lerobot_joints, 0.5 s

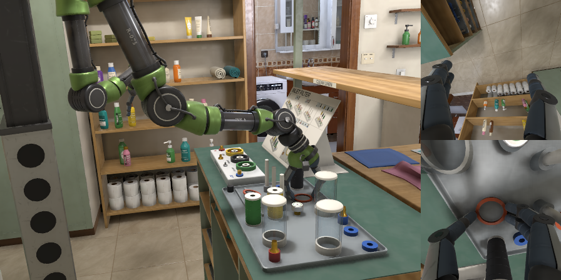R joints 7 13 68 -21 -46 -147, 597 -309 881, 0 0 -100, -87 50 0, 49, tips 0 -34 145, 12 33 146, -12 32 146. L joints 32 -6 119 -41 -113 -83, 344 461 1051, 17 10 -98, -78 62 -7, 126, tips 0 75 145, 12 -74 147, -12 -74 147. Torso joints 806. Base. Camera -96 -1131 1345, 42 87 -26, 90 -44 -5
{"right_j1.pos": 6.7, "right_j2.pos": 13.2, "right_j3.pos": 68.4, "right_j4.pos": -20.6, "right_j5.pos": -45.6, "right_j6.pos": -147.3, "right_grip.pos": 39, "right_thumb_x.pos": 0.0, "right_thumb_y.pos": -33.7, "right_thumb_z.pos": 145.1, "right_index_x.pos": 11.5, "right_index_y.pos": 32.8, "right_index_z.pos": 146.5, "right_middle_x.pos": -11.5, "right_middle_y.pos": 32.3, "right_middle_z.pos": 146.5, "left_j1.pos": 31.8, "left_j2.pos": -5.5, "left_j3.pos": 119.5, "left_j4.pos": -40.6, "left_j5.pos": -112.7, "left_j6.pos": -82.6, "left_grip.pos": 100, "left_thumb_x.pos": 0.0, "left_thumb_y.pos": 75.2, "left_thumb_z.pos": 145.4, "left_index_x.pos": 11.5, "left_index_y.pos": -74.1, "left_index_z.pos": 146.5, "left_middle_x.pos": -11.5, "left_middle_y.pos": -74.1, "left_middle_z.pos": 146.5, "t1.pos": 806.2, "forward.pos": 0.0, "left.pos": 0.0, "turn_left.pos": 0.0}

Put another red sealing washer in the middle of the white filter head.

{"right_j1.pos": 6.6, "right_j2.pos": 12.9, "right_j3.pos": 70.4, "right_j4.pos": -20.1, "right_j5.pos": -47.2, "right_j6.pos": -148.0, "right_grip.pos": 27, "right_thumb_x.pos": 0.0, "right_thumb_y.pos": -25.1, "right_thumb_z.pos": 144.4, "right_index_x.pos": 11.5, "right_index_y.pos": 25.2, "right_index_z.pos": 145.8, "right_middle_x.pos": -11.5, "right_middle_y.pos": 25.0, "right_middle_z.pos": 145.8, "left_j1.pos": 31.8, "left_j2.pos": -5.5, "left_j3.pos": 119.5, "left_j4.pos": -40.7, "left_j5.pos": -112.7, "left_j6.pos": -82.6, "left_grip.pos": 100, "left_thumb_x.pos": 0.0, "left_thumb_y.pos": 75.2, "left_thumb_z.pos": 145.4, "left_index_x.pos": 11.5, "left_index_y.pos": -74.1, "left_index_z.pos": 146.5, "left_middle_x.pos": -11.5, "left_middle_y.pos": -74.1, "left_middle_z.pos": 146.5, "t1.pos": 806.2, "forward.pos": 0.0, "left.pos": 0.0, "turn_left.pos": 0.0}
